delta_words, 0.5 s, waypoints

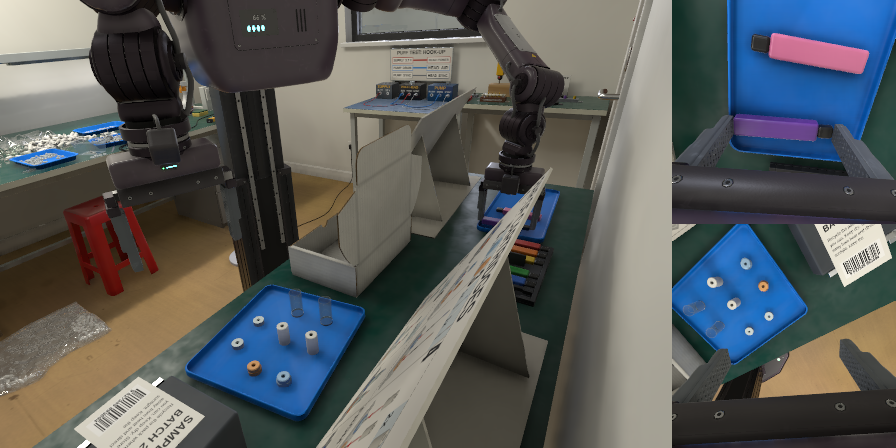R -199 228 414, 0 100 0, -85 0 -53, 110. L 362 405 772, 0 100 0, 85 0 -52, 99. Base. Camera 1232, -3 46 89, 100 6 0

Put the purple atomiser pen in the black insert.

R right 0 tipaway 0 L left 31 up 37 near 75 tipnear 1 cw 1 close 9
